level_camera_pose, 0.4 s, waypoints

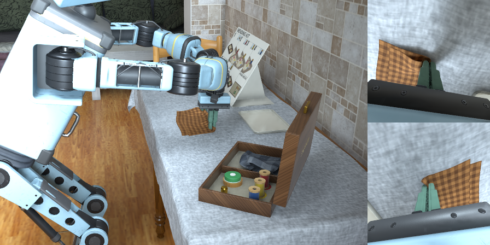R 101 634 1543, -6 100 -1, -99 -6 -15, 2. L 79 635 1738, -6 100 -1, 99 6 15, 3. Base. Camera 658, 0 37 93, 100 1 0
R525659636494600499401494485002 L520659684494600499599506515003 B500500500

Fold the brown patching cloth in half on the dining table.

R526658636494600499401494485018 L521658685494600499599506515018
